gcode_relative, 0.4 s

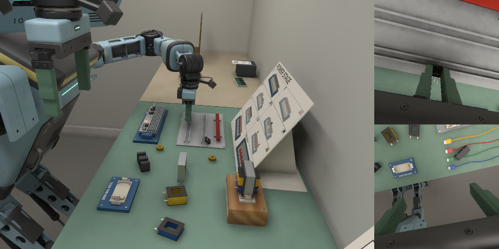R 340 -382 343, 0 0 -100, 0 -100 0, 110. L 505 226 42, 0 -1 -100, 0 -100 1, 16. Base. Camera 557 -830 523, -5 90 -44, 100 7 5

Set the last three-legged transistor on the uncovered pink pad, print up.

T2 G91 G1 X-75.7 Y-26.1 Z23.7 A0.1 B0.3 C0.0 S14.6
